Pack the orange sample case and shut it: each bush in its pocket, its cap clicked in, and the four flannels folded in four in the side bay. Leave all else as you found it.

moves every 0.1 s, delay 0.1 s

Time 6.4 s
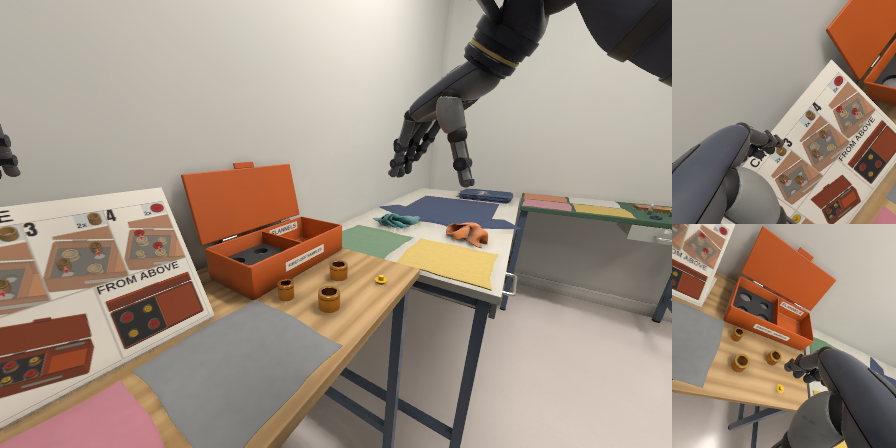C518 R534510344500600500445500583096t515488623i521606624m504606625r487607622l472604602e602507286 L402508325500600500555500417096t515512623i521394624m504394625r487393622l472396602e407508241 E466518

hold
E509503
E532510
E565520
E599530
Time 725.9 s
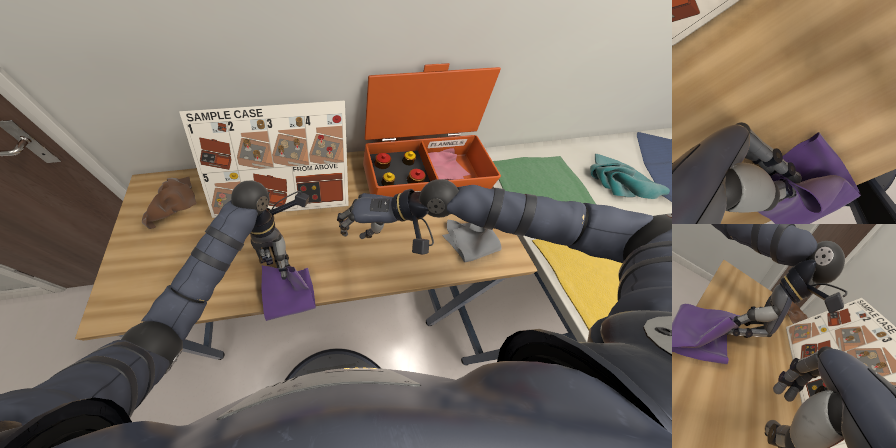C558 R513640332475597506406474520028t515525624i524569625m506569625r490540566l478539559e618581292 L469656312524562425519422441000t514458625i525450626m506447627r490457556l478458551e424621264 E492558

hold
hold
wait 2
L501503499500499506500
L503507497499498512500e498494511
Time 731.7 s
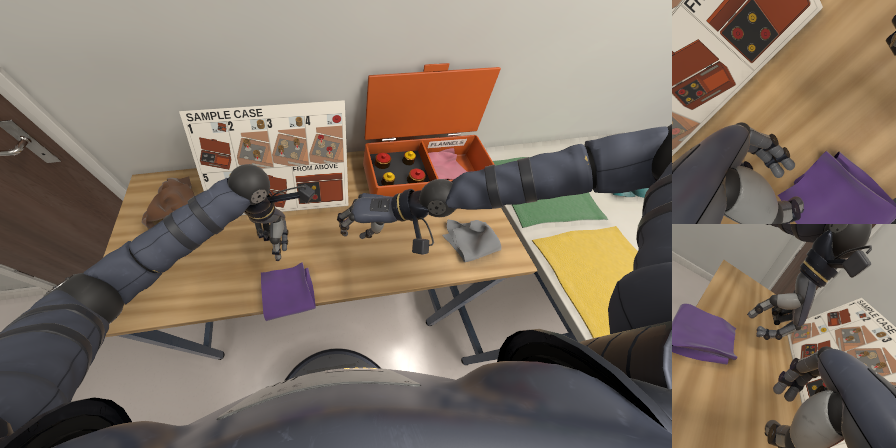C558 R513640332475597506406474520028t515525624i524569625m506569625r490540566l478539559e610553309 L466646323503582443503443418029t515475625i524432625m506432625r490460566l479461559e404602278 E492558

Re494491505
Re495492505
Re496493504
Re495493504
Re495493504
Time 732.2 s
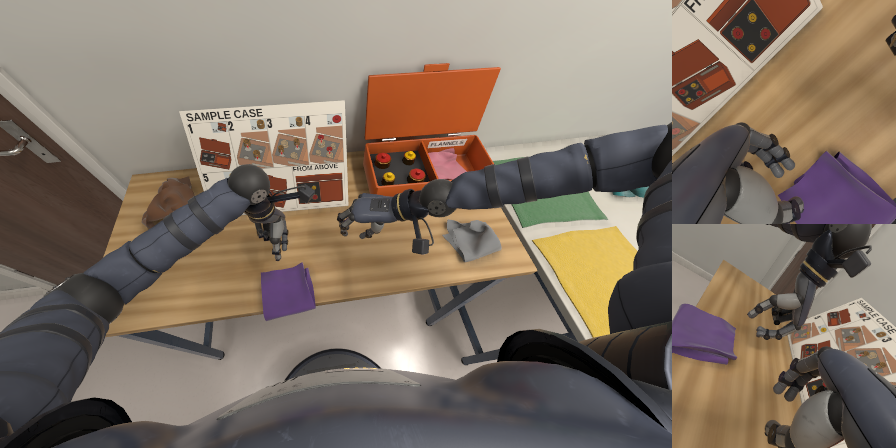C558 R513640332475597506406474520028t515525624i524569625m506569625r490540566l478539559e610552309 L466646323503582443503443418029t515475625i524432625m506432625r490460566l479461559e405602278 E492558

Rt500496500i500503500m500503500e497495503
R496501495500502501500t500488500i500511500m500511500e513528485 L497499500502500500500
R495502491501505502500t500484500i500515500m500515500e513527485 L494497500503500500500
R496503488502508503500t500488500e517535477 L491495500504500500500
R493502484503510505500e517546469 L489494501505501501500
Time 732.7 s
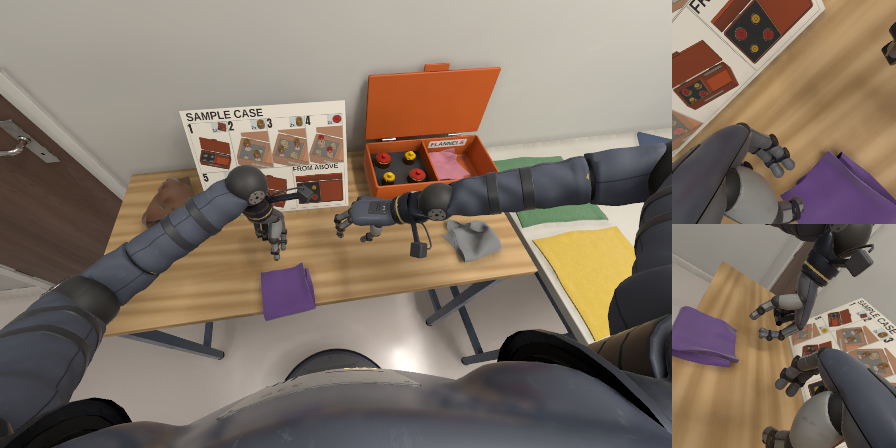C558 R512640330474596507406473523053t515513624i524581626m506581625r490540566l478539559e614562304 L465645323503584445503445417029t515475625i524432625m506432625r490460566l479461559e402601277 E492558

R492505481503511506500e516553462 L487494501505501501500
R492504481504511506500e511549462 L487493500506501500500
R491504480504511506500e505545463 L486493501507501500500
R489505478505513506500e501545461 L483493501507501500500
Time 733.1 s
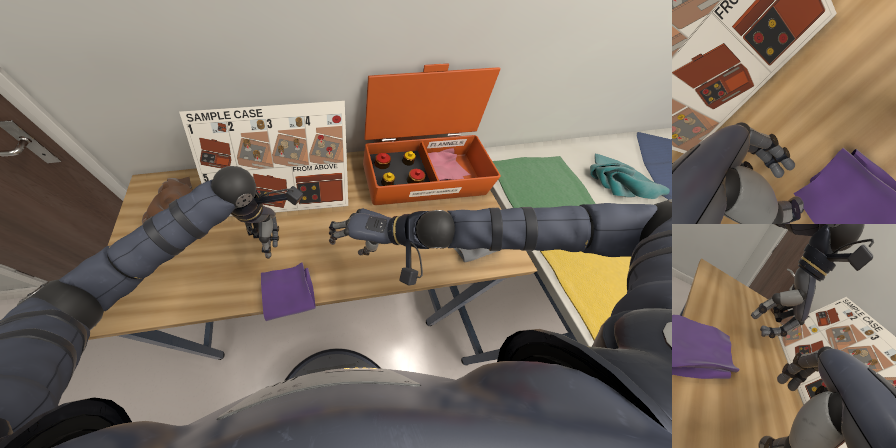C558 R508642322468593515414464536059t515510624i524584625m506584625r490540566l478539559e619582289 L459643324501588452502452412029t515475625i524432625m506432625r490460566l479461559e396600273 E492558

R487506475505514507500 L481492501508501500500
R487506474505514508500 L481492501508501500500
R487506473505514508500 L481491501508501500500
R486507474505514507500 L480491501508501500500
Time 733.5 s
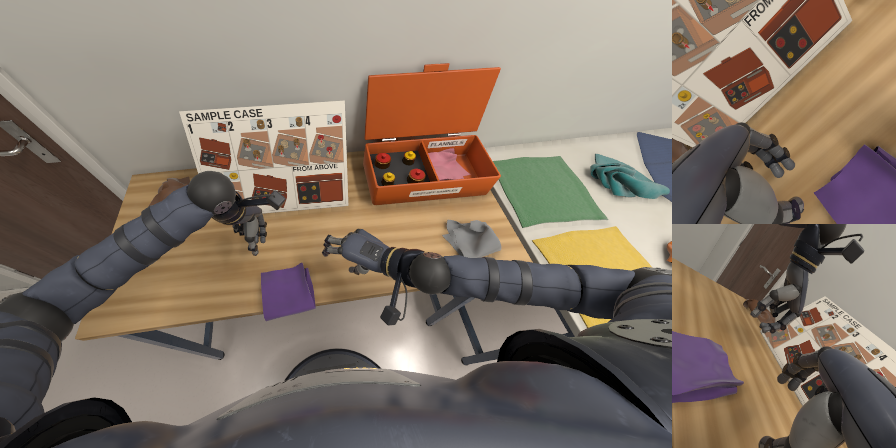C558 R503644313463588528427453549060t515509624i524584625m506584625r490540566l478539559e616601269 L452640325501593463501463407029t515475625i524432625m506432625r490460566l479461559e389597267 E492558

R485508475505514507500e478538444 L479492502508502500500
R483509476506514507500e473534442 L477493502508502500500
R482510477507514506500e468529440 L475494503508502500500
R482511479508514505500e464523441 L472494503508502500500
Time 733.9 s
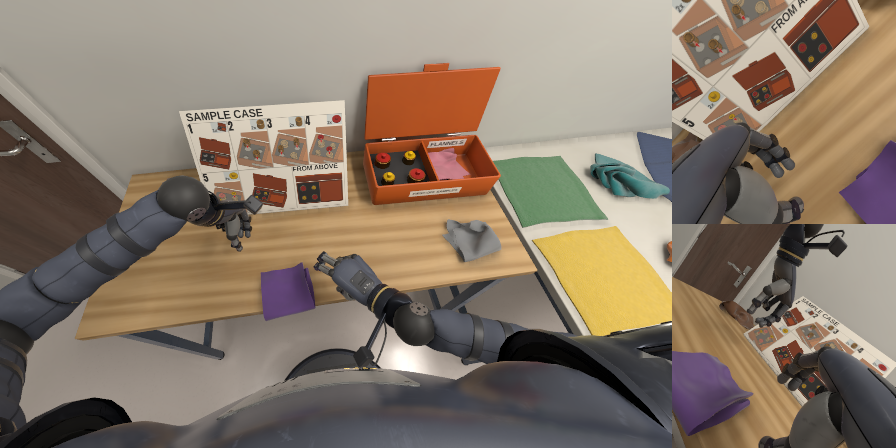C558 R497647303461582543444442559060t515509624i524584625m506584625r490540566l478539559e605615245 L442636326500597474499474403029t515475625i524432625m506432625r490460566l479461559e381592259 E492558

R481512480508514505500e461518446 L471495503507502499500
R480513482508514505500e460515457 L469495504507503499500
R478514483509513505500 L468497504507503500500
R477514483510513505500 L467496505508503500500
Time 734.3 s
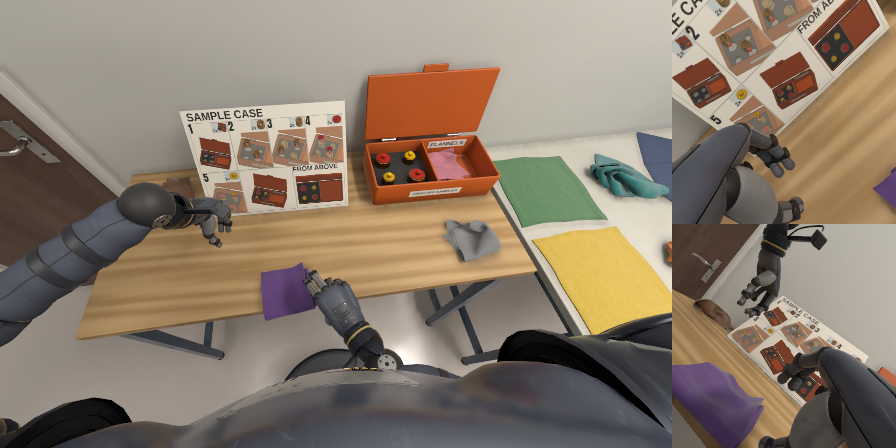C558 R489652296466573559461432562060t515509624i524584625m506584625r490540566l478539559e589622227 L430634328500599485495485401029t515475625i524432625m506432625r490460566l479461559e374585250 E492558

R478513484509513505500 L467497504508503499500
R478513484509513505500 L468496504507503499500
R479512486508512504500e461509500 L469497503507502500500
R482511492506509503500 L472497504507502500500
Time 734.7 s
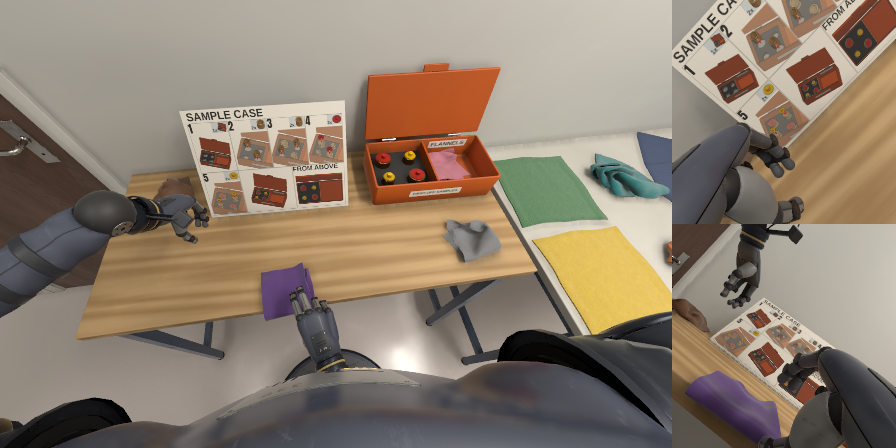C558 R480658289473562574478421558060t515509624i524584625m506584625r490540566l478539559e573626223 L416633330500600496490496401029t515475625i524432625m506432625r490460566l479461559e368576240 E492558

R486510501504506502500 L475498503506502499500
R489509508502503501500 L477499502505501499500
R492508513 L479500502505501500500
R493508514 L482500501505501500500
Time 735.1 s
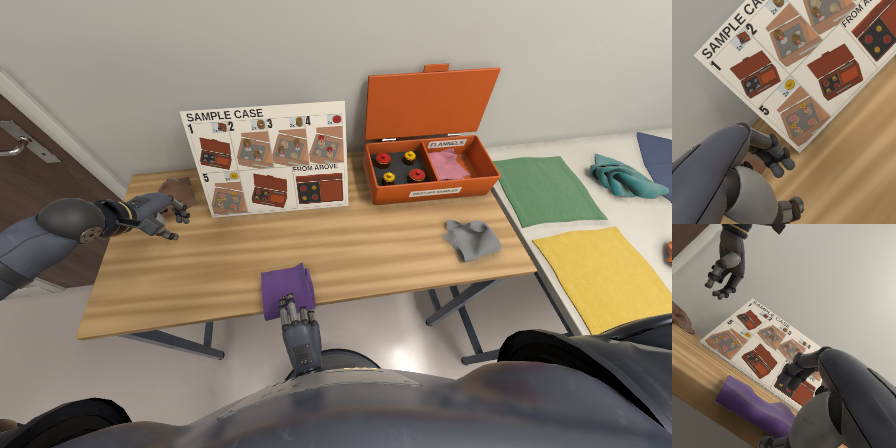C558 R474661290478557579485418555060t515509624i524584625m506584625r490540566l478539559e564628226 L405632332501600504488504401029t515475625i524432625m506432625r490460566l479461559e366570234 E492558

R494507512 L484500501504501499500
L491500501
R499501502 L497500500
hold
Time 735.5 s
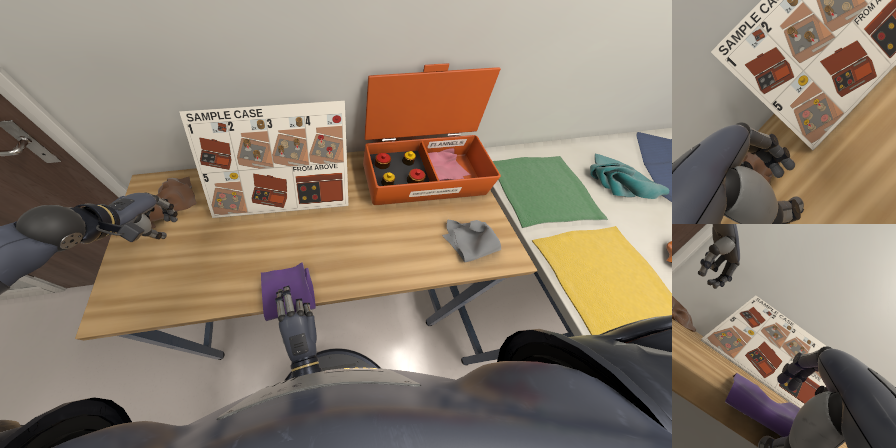C558 R472664294478557579485418555060t515509624i524584625m506584625r490540566l478539559e562629228 L400633332502600509487509401029t515475625i524432625m506432625r490460566l479461559e365568232 E492558

hold
hold
hold
R500498500t500510500i500492500m500492500
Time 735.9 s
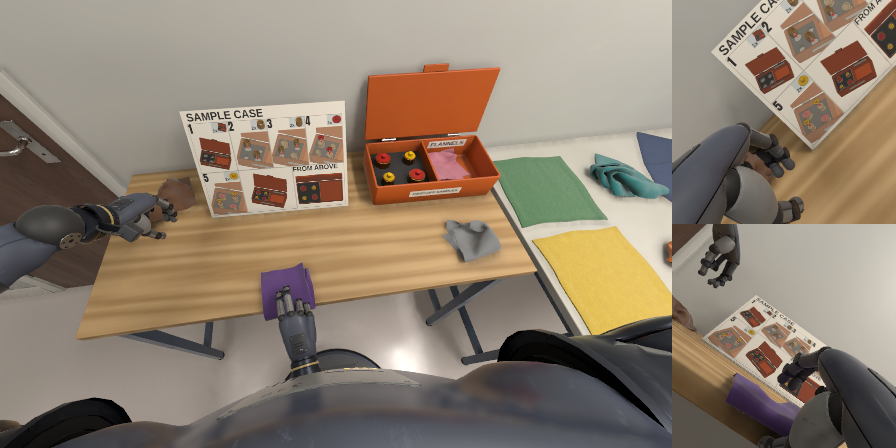C558 R472664294478557579485418555060t515509624i524584625m506584625r490540566l478539559e561629229 L400632332502600509487509401029t515475625i524432625m506432625r490460566l479461559e365568232 E492558

R501496500t500514500i500488500m500488500
R501495501i500488500m500488500
R500494501t500504500i500498500m500499500
R500494502t500509498i499496499m500497499r500501498l501500499
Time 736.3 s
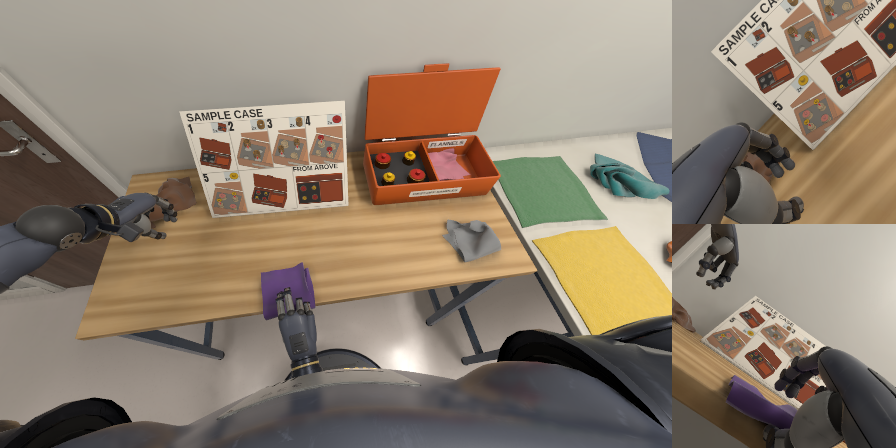C558 R472662295478557579484418555036t515521624i524572625m506573625r490540566l478539559e562629228 L400632332502600509487509401029t515475625i524432625m506432625r490460566l479461559e365568232 E492558

R500495502t500507499m500498500l501500498
R500495503i500497500r500500498
R500495505t500506499i500499500r500500498
R500498505t500505499i500497500m500497499l500501499
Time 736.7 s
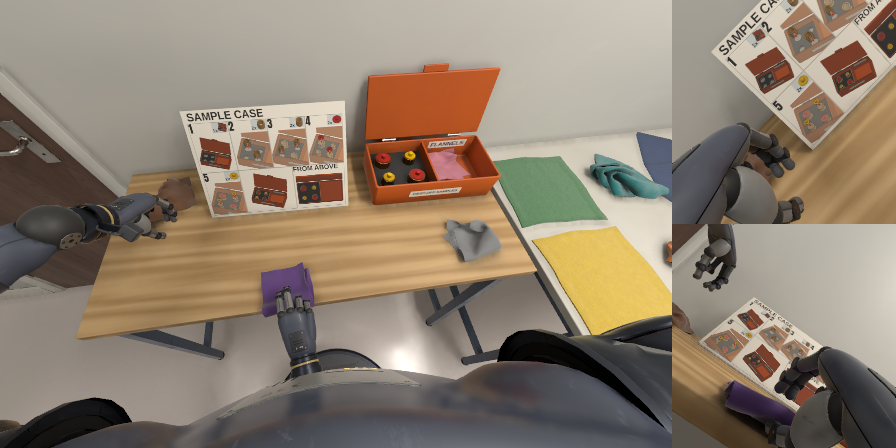C558 R472660296478557579484418555028t515527623i523570625m506571625r490540563l479539557e563629228 L400632332502600509487509401029t515475625i524432625m506432625r490460566l479461559e365568232 E492558

R500500505t500496501i501500500m500500501r500500502l500500502
Rl500500502 L500500500
R500500501m500501501
Rr500500501l500500501
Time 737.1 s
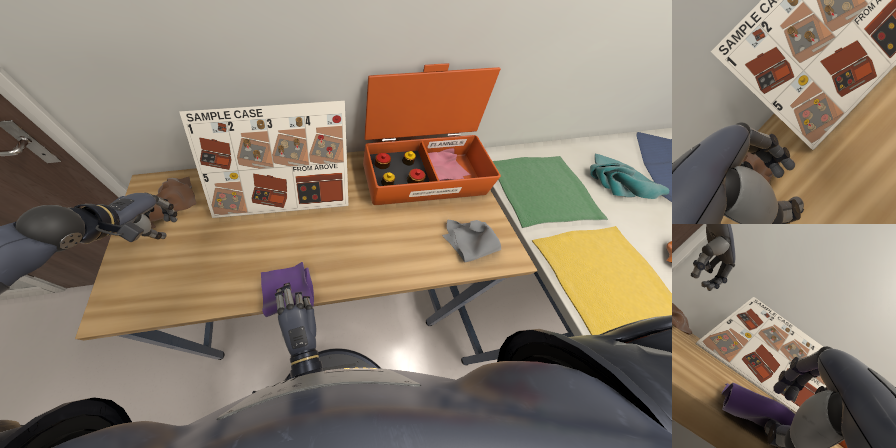C558 R472660297478557579484418555032t515524624i524570625m506571625r490540566l479539559e563629229 L400632332502600509487509401029t515475625i524432625m506432625r490460566l479461559e365568232 E492558

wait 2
R500501500t500505500i499496500m500495500
R500502499
R500502499t500505500i500496500m500495500
R501502499t500505500i500496500m500495500
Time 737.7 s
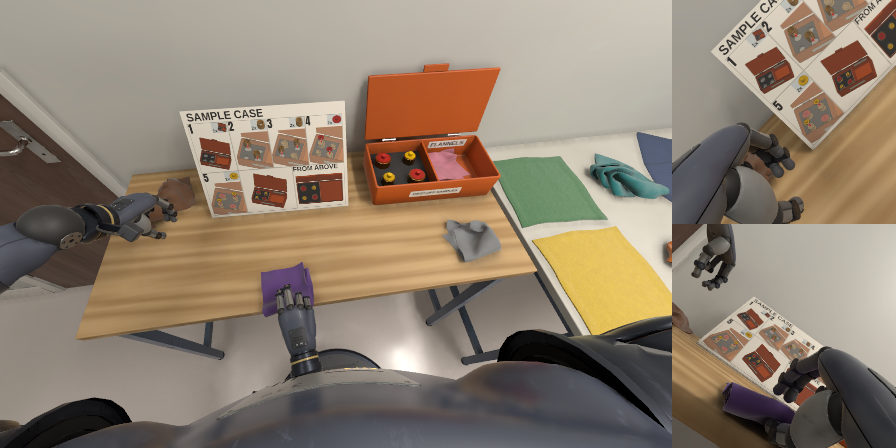C558 R472660297478557579485418555023t515528624i523566625m506566625r490540566l479539559e562629229 L400632332502600509487509401029t515475625i524432625m506432625r490460566l479461559e365568232 E492558

R501502499i500496500m500495500
R501502499t500504500i500496500m500495500
R500502499t500504500i500496500m500494500
R500502499t500504500i500496500m500495500
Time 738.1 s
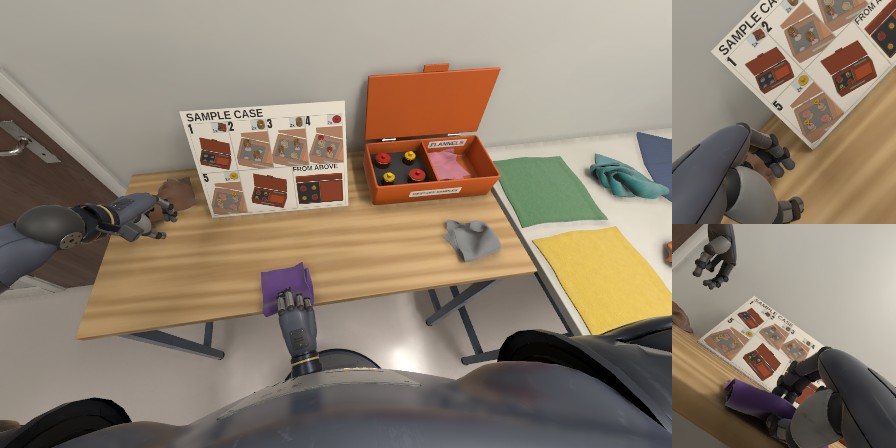C558 R472661296478557579484418555013t516533625i524561625m506560626r490540566l479539559e562629229 L400632332502600509487509401029t515475625i524432625m506432625r490460566l479461559e365568232 E492558

R500502499t499505500i500496500m500494500
R501502499t499505500i500496500m500494500
R501502499t500505500i500496500m500494500
R501502499t500505500i500495500m500494499
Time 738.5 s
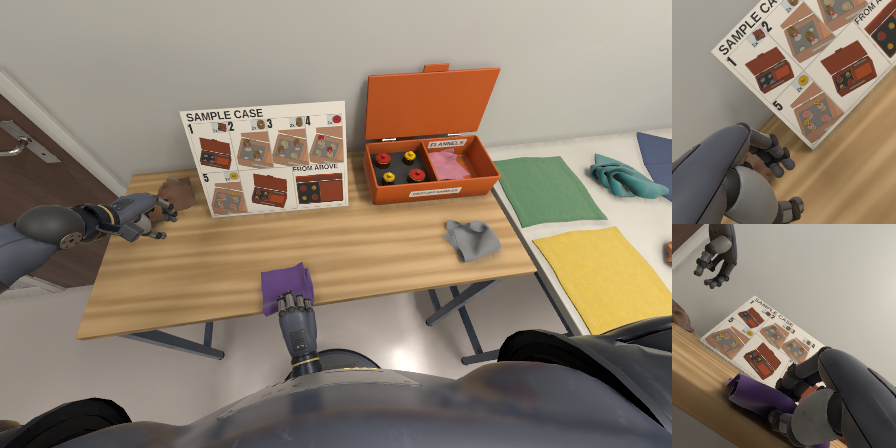C558 R472662296478557579485418555003t515537625i524557625m506553626r490540566l479539559e562629229 L400632332502600509487509401029t515475625i524432625m506432625r490460566l479461559e365568232 E492558

R500501499t500506499i500495500m500494499
Rt500508499i500494500m500494499
Rt500504499i500493500
Ri499492498m500497498
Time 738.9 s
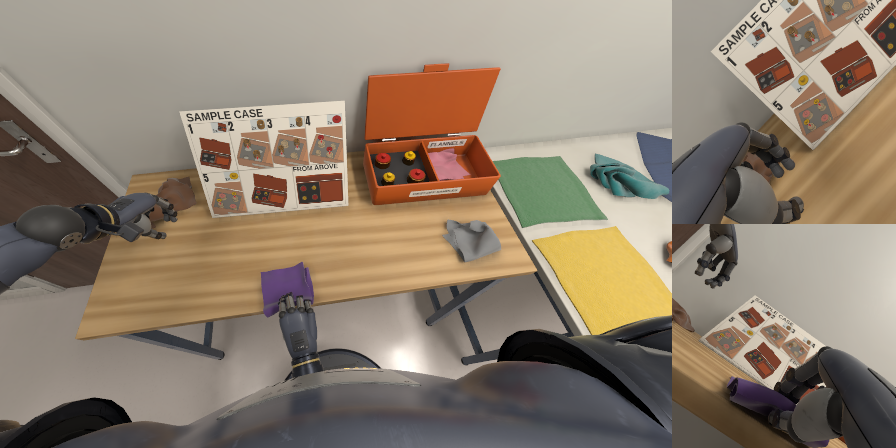C558 R472662296478557579484418555001t515536626i525554627m507552628r490540566l479539559e562629229 L400632332502600509487509401029t515475625i524432625m506432625r490460566l479461559e365568232 E492558

Rt501514496m499492496
Rt503532487i495487494m498484491r500500498l500500498
Rt506546476i494482491m497478486r500500497
Rt507549472i494480489m497476484l501500497
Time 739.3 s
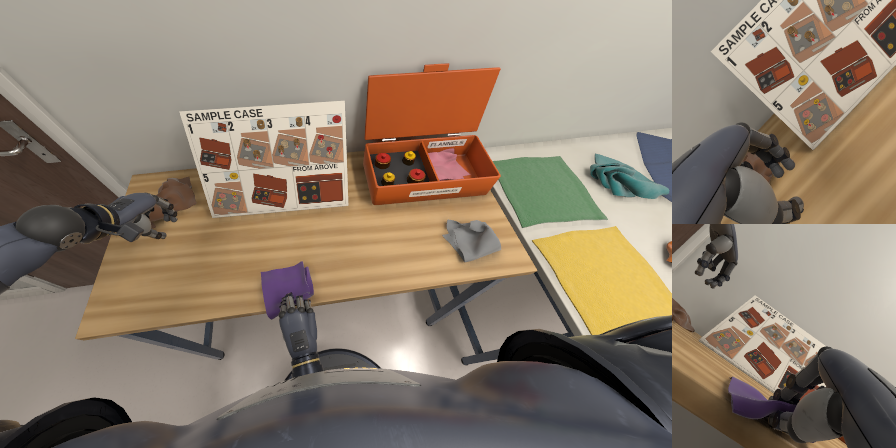C558 R472662296478557579485418555000t513536626i522549625m506550627r491540564l479539558e562629229 L400632332502600509487509401029t515475625i524432625m506432625r490460566l479461559e365568232 E492558

Rr500500497
Rr500500497l501501498
Rl500500498
R500499500r499500497l500500498
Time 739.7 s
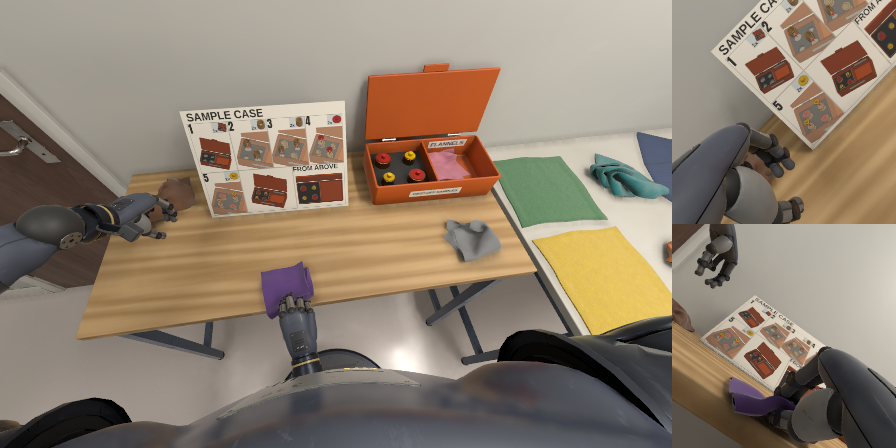C558 R472662296478557579485418555000t514537626i523550626m506551627r491540561l479540555e562629229 L400632332502600509487509401029t515475625i524432625m506432625r490460566l479461559e365568232 E492558

R500493502497500499500l500500498
R500486505494500498500r500501497l500501498
R500480507491500497500l500501498
R499476508489500497500r500501498l500501498
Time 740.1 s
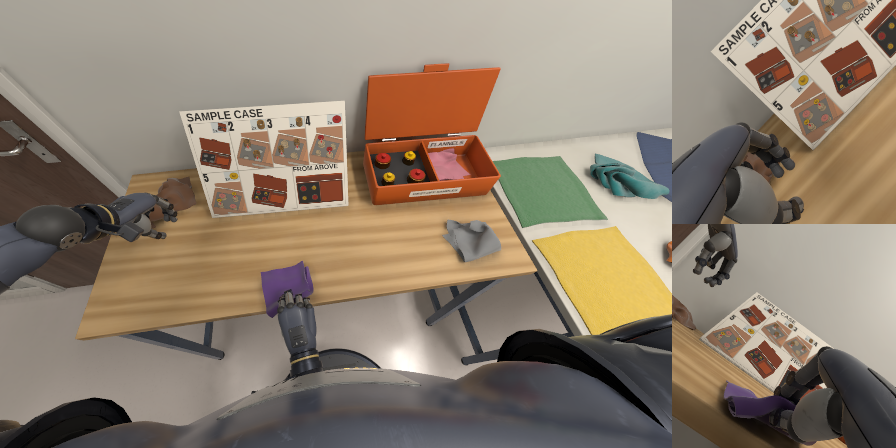C558 R472658297479564574482423561000t514537626i523550626m506551627r490541558l479540553e563628226 L400632332502600509487509401029t515475625i524432625m506432625r490460566l479461559e365568232 E492558

R499475509488500497500r499501498
R500475510489500497500l500501499
R502475511489500497500r500501499
R504474513488501496500r500502499e485498491
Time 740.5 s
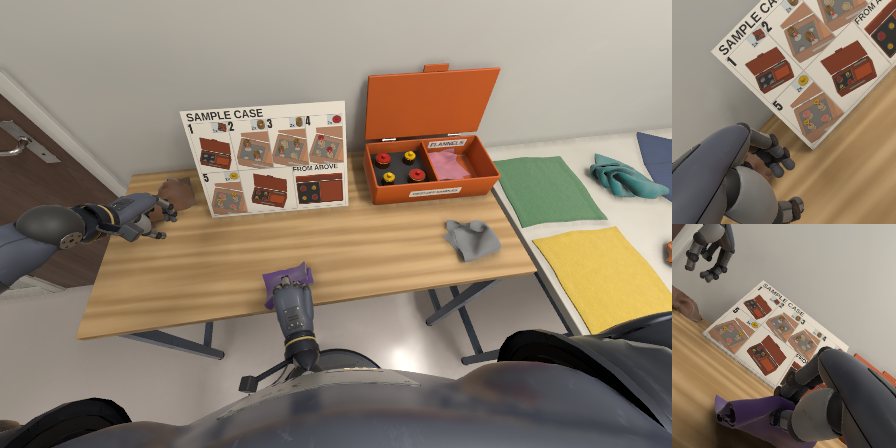C558 R472647301482577562479436574000t514537626i523550625m506551627r490542556l478541551e559626218 L400632332502600509487509401029t515475625i524432625m506432625r490460566l479461559e365568232 E492558

R507474515486501496500e486502503
R509474518484500496500e488506518
R511475519483499495500e490509533
R513476519484499495500e491510544
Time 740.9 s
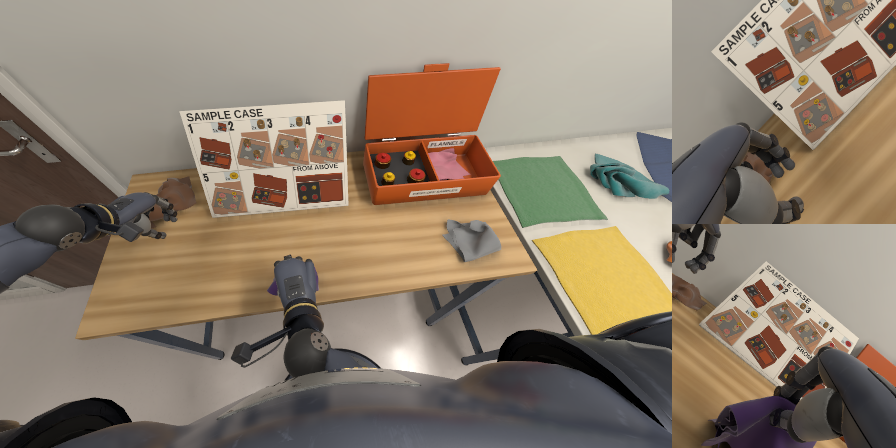C558 R476637308488589543477455586000t514537626i523550625m506551627r490543556l478542551e554628225 L400632332502600509487509401029t515475625i524432625m506432625r490460566l479461559e365568233 E492558

R517479519485500495500e494509549
R522481518486500496500e499507551
R529485517488500497500e510503549
R535488517490501497500e522500547
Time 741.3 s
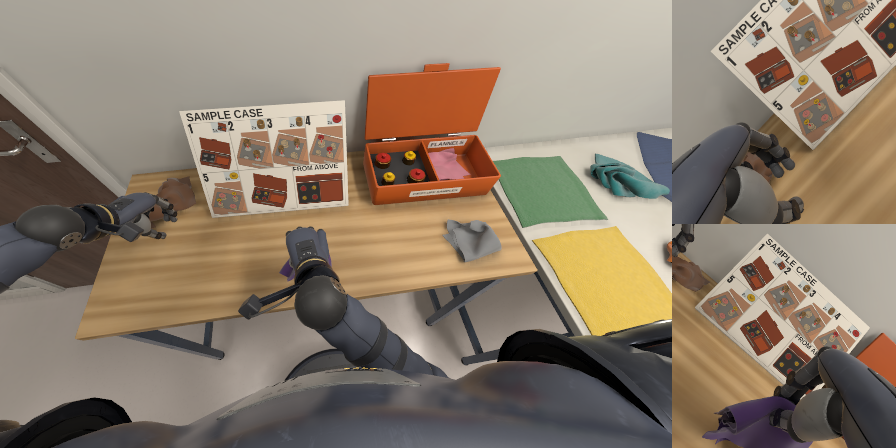C558 R486629314493597525474474593000t514537626i523550625m506551627r490543556l478542551e555631245 L400632332502600509487509401029t515475625i524432625m506432625r490460566l479461559e365568232 E492558

R540492517492502498500e533496544
R543495516494502498500e539493535
R543496515495501498500e537493522
R543496514495501499500e531493511
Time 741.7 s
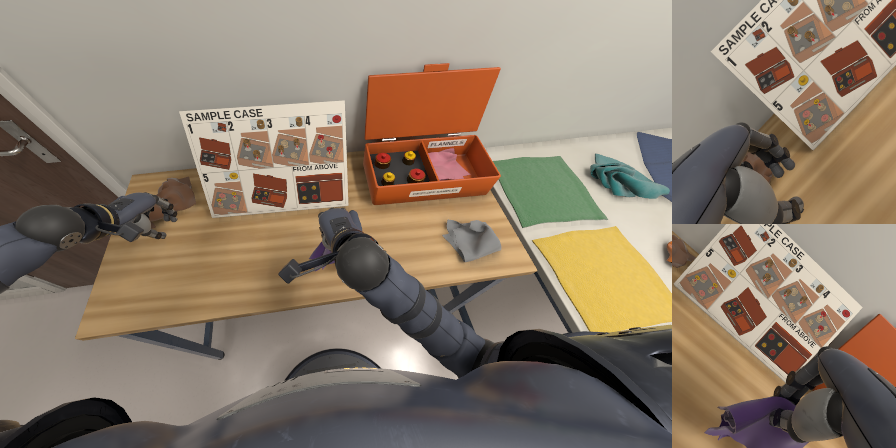C558 R503627321496599516475484596000t514537626i523550625m506551627r490543556l478542551e570629259 L400632332502600509487509401029t515475625i524432625m506432625r490460566l479461559e365568232 E492558

R542496514495502499500e528493506
R543496514495502498500
R543497515495502498500e532488508
R543497514495501499500e535487507
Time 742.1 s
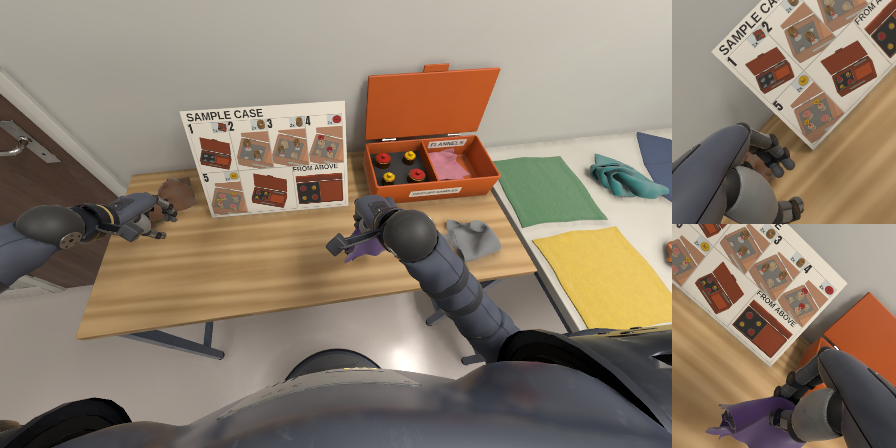C558 R521625327498600508478492597000t514537626i523550625m506551627r490543556l478542551e583625262 L400632332502600509487509401029t515475625i524432625m506432625r490460566l479461559e365568232 E492558

R543497514496501499500e533487503
R543497513496502499500
R543498513496502499500
R544498512496502499500
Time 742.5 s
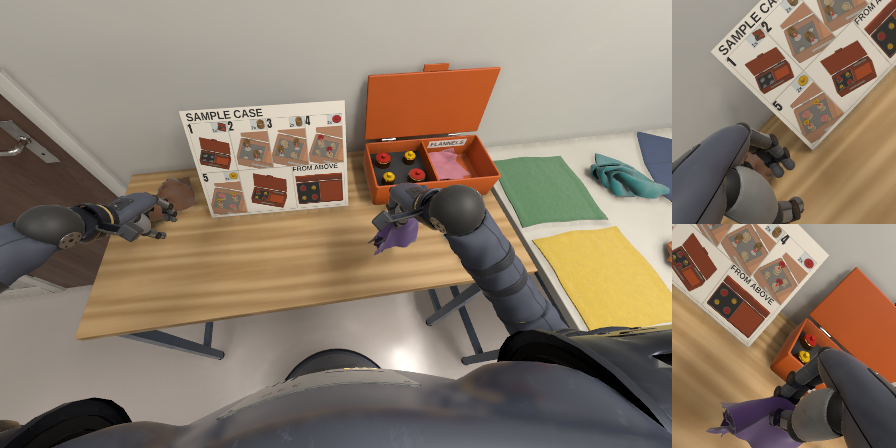C558 R540624332499600502479498598000t514537626i523550625m506551627r490543556l478542551e596619262 L400632332502600509487509401029t515475625i524432625m506432625r490460566l479461559e365568232 E492558

R544498512497502499500
R544499511497501499500
R544500511497501499500
R544499510498502499500
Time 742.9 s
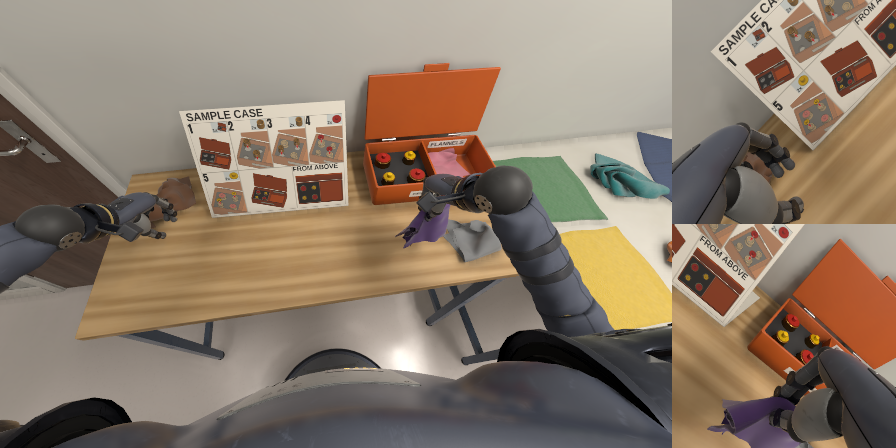C558 R559624337500600497481503598000t514537626i523550625m506551627r490543556l478542551e607613259 L400632332502600509487509401029t515475625i524432625m506432625r490460566l479461559e365568232 E492558

R544499510498502499500
R544500510498501499500
R544500510498501499500
R545500510498502499500
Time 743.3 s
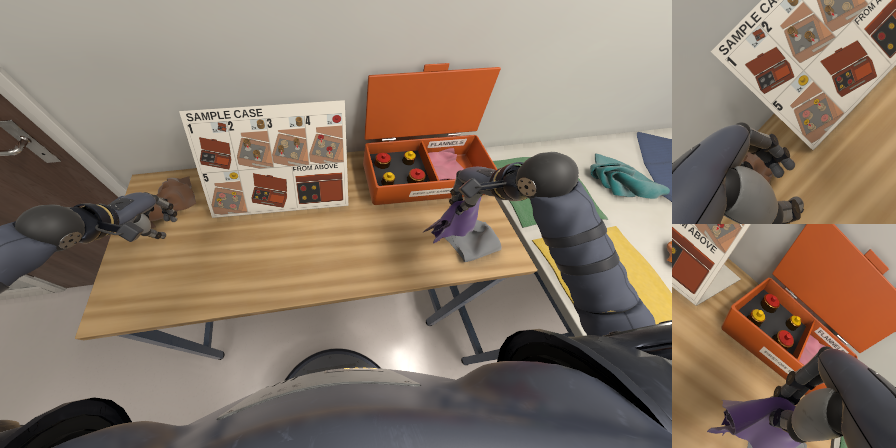C558 R577623341501600494483506598000t514537626i523550625m506551627r490543556l478542551e614607255 L400632332502600509487509401029t515475625i524432625m506432625r490460566l479461559e365568232 E492558

R544500510498502500500
R543500509498501500500
R540500508498501499500
R535500507
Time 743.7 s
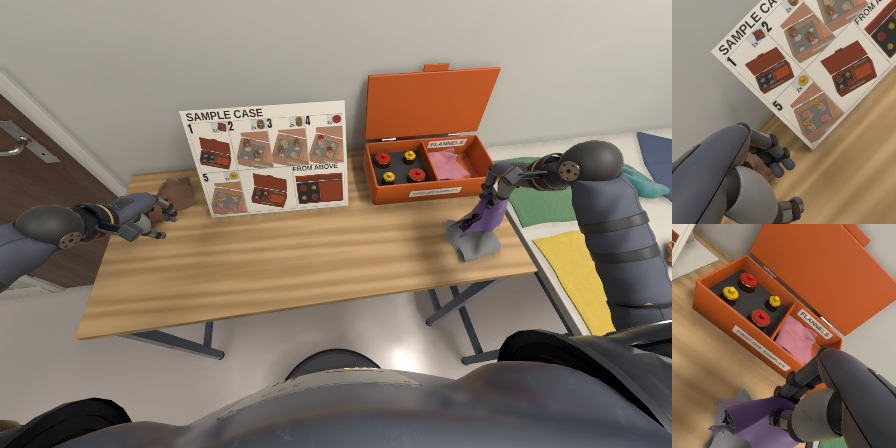C558 R595623345501600491485509599000t514537626i523550625m506551627r490543556l478542551e619603254 L400632332502600509487509401029t515475625i524432625m506432625r490460566l479461559e365568232 E492558

R528500506499501499500
R520500505
R511499503
R504500501500501500500
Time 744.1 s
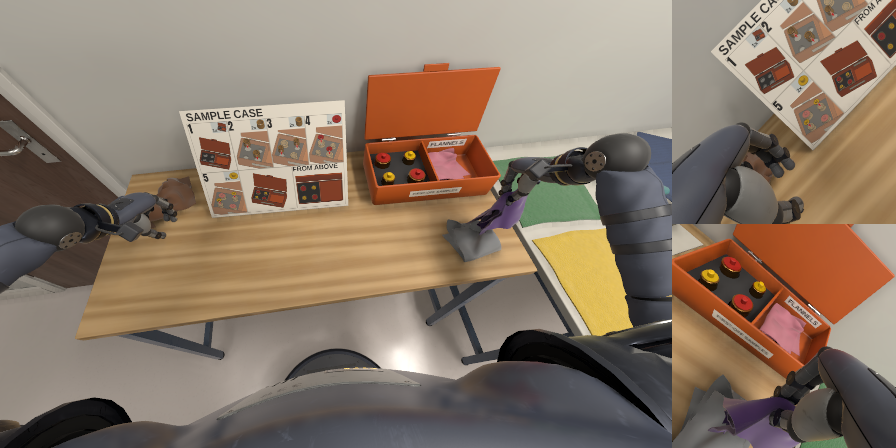C558 R605623347502599490486510599000t514537626i523550625m506551627r490543556l478542551e621600255 L400632332502600509487509401029t515475625i524432625m506432625r490460566l479461559e365568232 E492558

hold
hold
B501500500
B510500500
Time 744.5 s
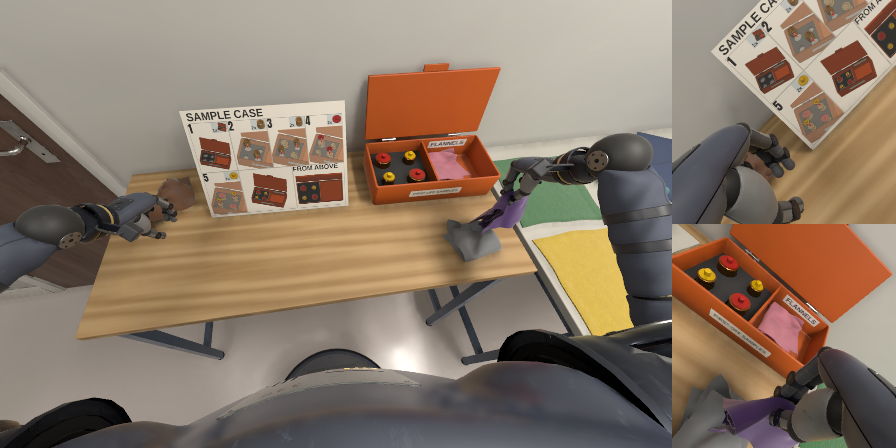C558 R605623347501600490487510599000t514537626i523550625m506551627r490543556l478542551e620600255 L400632332502600509487509401029t515475625i524432625m506432625r490460566l479461559e365568232 E492558

B525500500
R499501503 B537500499
B540500498
B532500499
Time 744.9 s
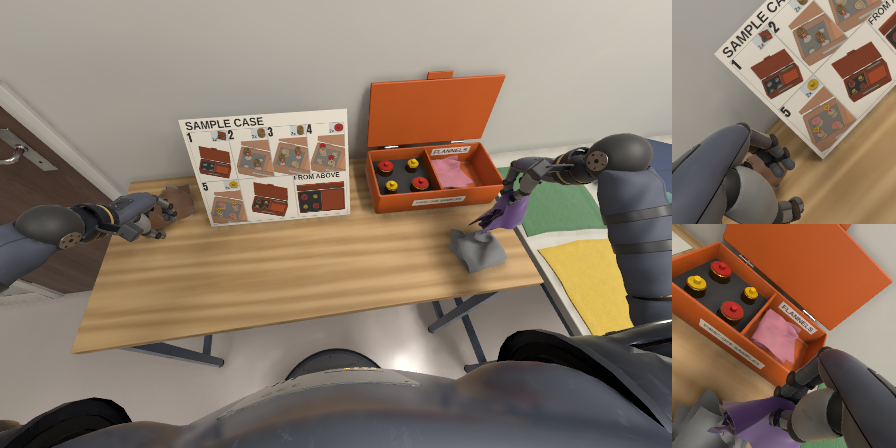C558 R605624347501600490487510599000t514537626i523550625m506551627r490543556l478542551e621600254 L400632332502600509487509401029t515475625i524432625m506432625r490460566l479461559e365567232 E492558

B517500499
hold
hold
hold
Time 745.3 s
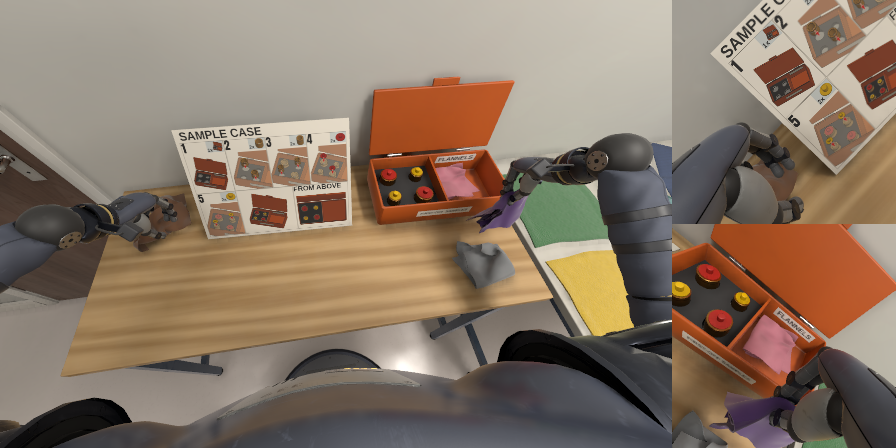C558 R605623347501600490487510599000t514537626i523550625m506551627r490543556l478542551e620600255 L400632333502600509487509401029t515475625i524432625m506432625r490460566l479461559e365568233 E492558

hold
hold
hold
hold
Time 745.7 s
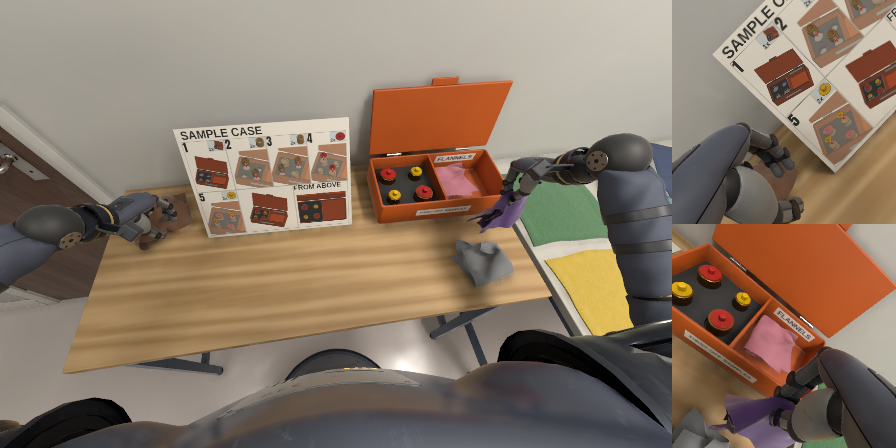C558 R605624347501599490487510599000t514537626i523550625m506551627r490543556l478542551e621600253 L400633332502600508487509401029t515475625i524432625m506432625r490460566l479461559e365567231 E492558

hold
hold
hold
hold
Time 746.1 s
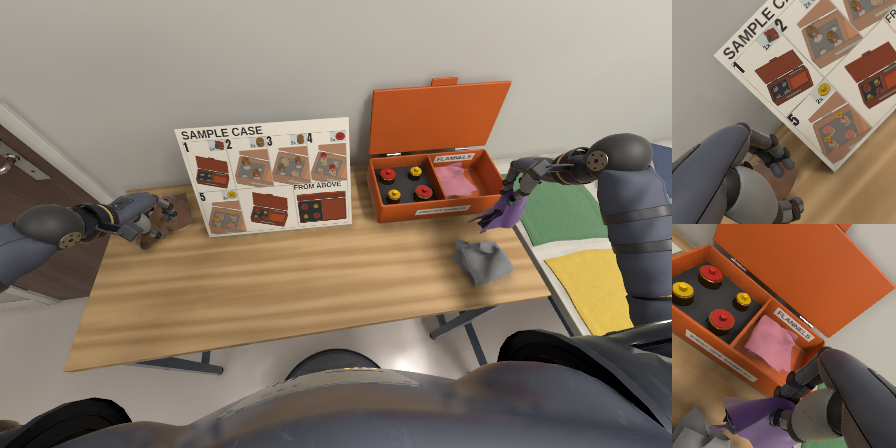C558 R605623347501600490487510599000t514537626i523550625m506551627r490543556l478542551e620600255 L400632332502600509487509401029t515475625i524432625m506432625r490460566l479461559e365568233 E492558

hold
hold
hold
hold
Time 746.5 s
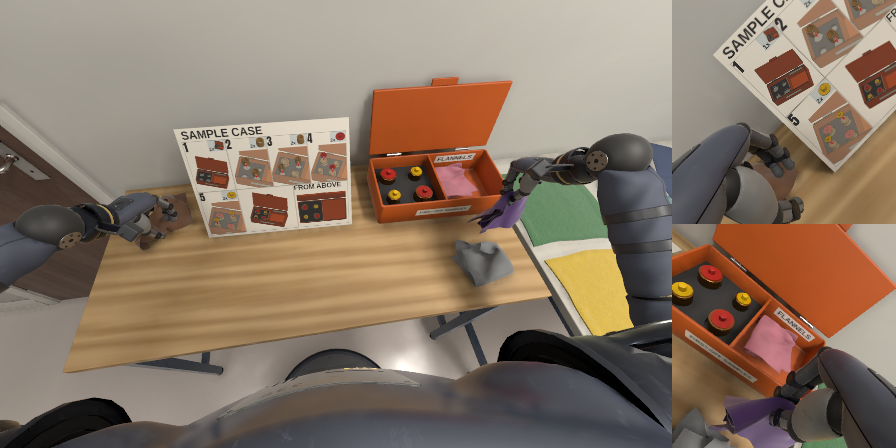C558 R605623347501600490487510599000t514537626i523550625m506551627r490543556l478542551e620600255 L400632332502600509487509401029t515475625i524432625m506432625r490460566l479461559e365568233 E492558

hold
R500504507497500500500
R500507513493500499500
R500508518491500499500
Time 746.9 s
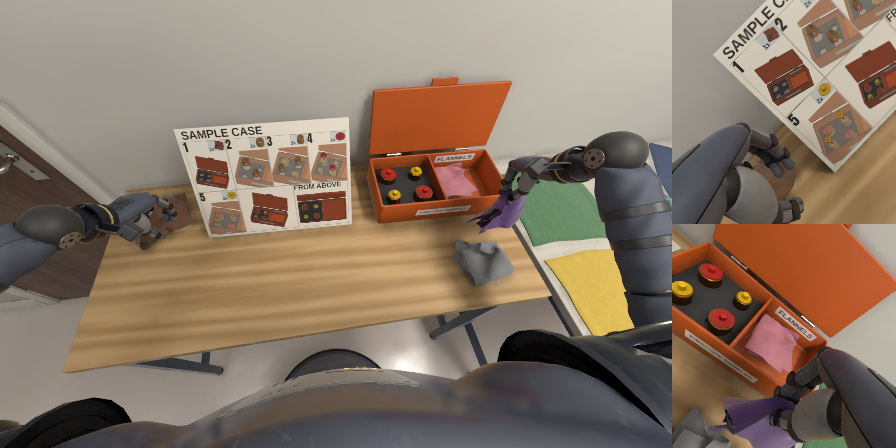C558 R605625350502599485487515598000t514537626i523550625m506551627r490543556l478542551e621599259 L400632332501600509487509401029t515475625i524432625m506432625r490460566l479461559e365568233 E492558

R500509520491499499500
R500508520491499499500
R499506520492500499500
R498503521494500499500
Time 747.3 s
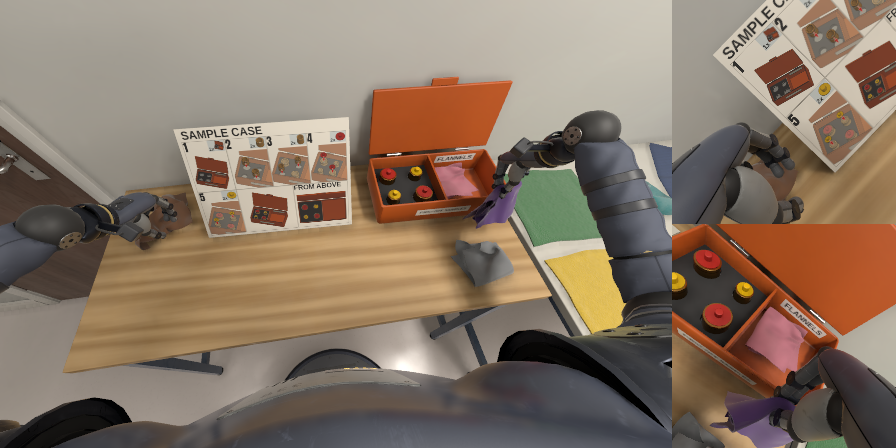C558 R605628357503596472487528595000t514537626i523550625m506551627r490543556l478542551e619596272 L400632332501600509487509401029t515475625i524432625m506432625r490460566l479461559e365568232 E492558

R497502521495500499500
R497501521496500499500
R497501521496500499500
R497502521497500499500
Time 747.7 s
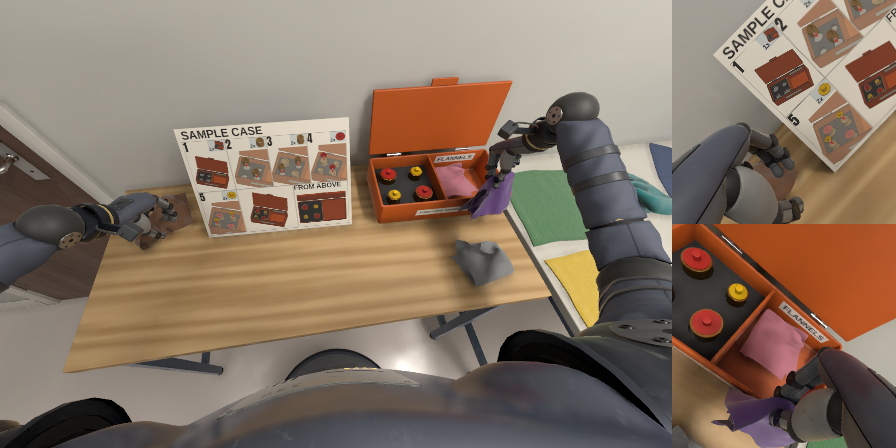C558 R603629366504594465487535593000t514537626i523550625m506551627r490543556l478542551e614594284 L400632332501600509487509401029t515475625i524432625m506432625r490460566l479461559e365568232 E492558

R497504520497500499500
R497506519497500499500
R497508519
R497509519499500500500
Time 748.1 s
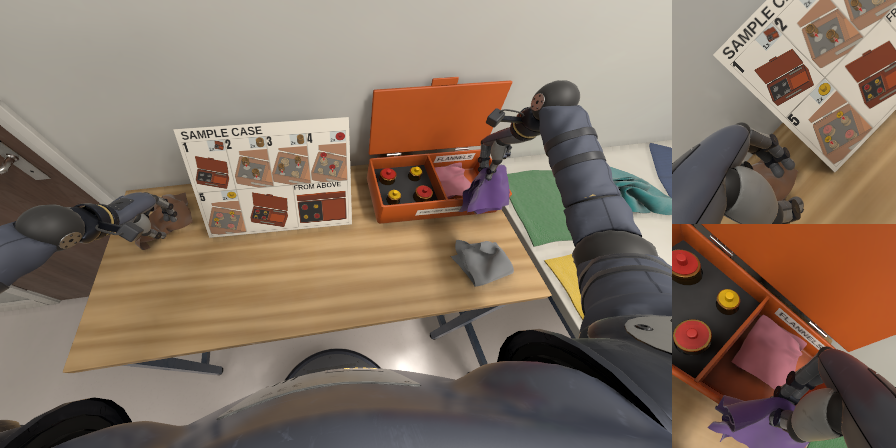C558 R602631374505592461487539591000t514537626i523550625m506551627r490543556l478542551e608593294 L400632332501600509487509401029t515475625i524432625m506432625r490460566l479461559e365568232 E492558

R497510518
R498511517
R498514515501500499500
R498514514503500500500
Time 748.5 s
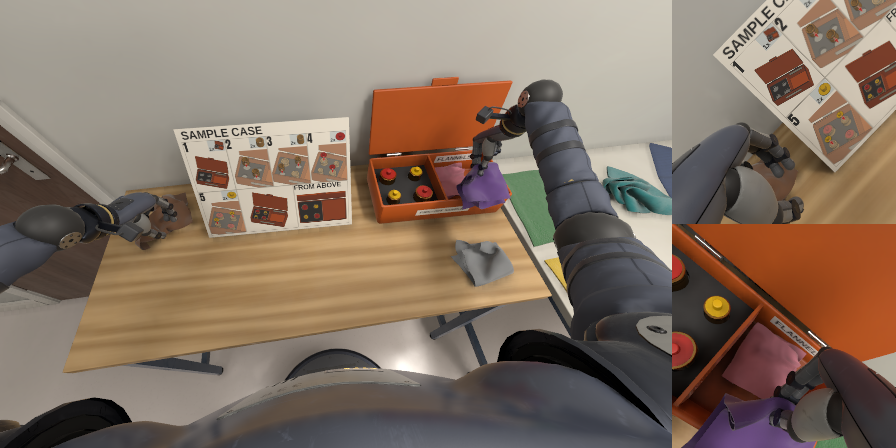C558 R601636382505592461487540591000t514537626i523550625m506551627r490543556l478542551e602591301 L400632332501600509487509401029t515475625i524432625m506432625r490460566l479461559e365568232 E492558

R498514513505500500500
R498512514508500501500
R498510514512500501500
R499507514514500502500
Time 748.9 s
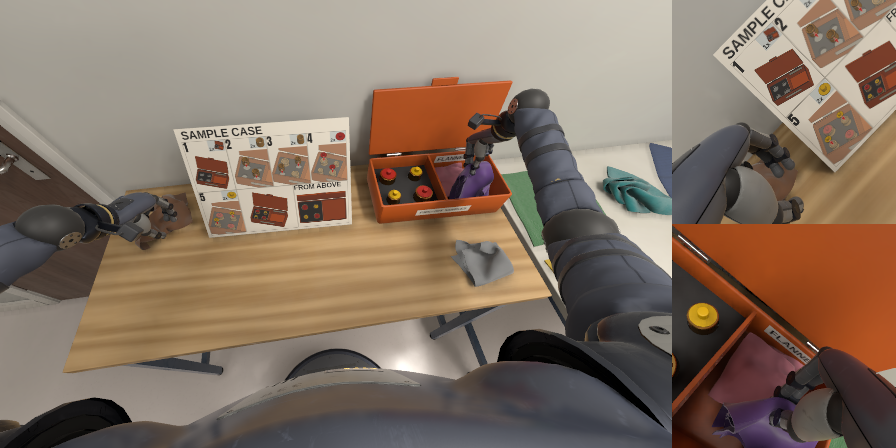C558 R600642388504596471487529595000t514537626i523550625m506551627r490543556l478542551e600593301 L400632332502600509487509401029t515475625i524432625m506432625r490460566l479461559e365568232 E492558

R499505512513500502500
R499503507508500501500
hold
hold
